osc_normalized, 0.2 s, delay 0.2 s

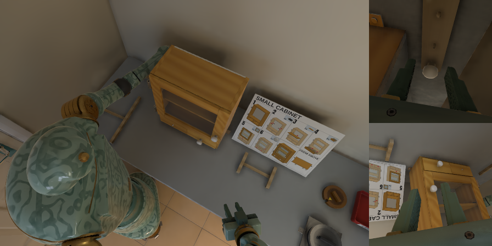R 534 -190 329, 2 66 -75, -100 5 2, 30. L 483 531 79, 28 -35 -90, 73 68 -4, 42. Base. Camera 363 -218 1181, 8 41 -91, 98 -20 -1

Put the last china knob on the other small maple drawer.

[0.000, 0.000, 0.000, 0.000, 0.000, 0.000, 0.46, 0.087, -0.070, -0.035, 0.000, 0.000, 0.000, 0.23, 0.000, 0.000, 0.000]
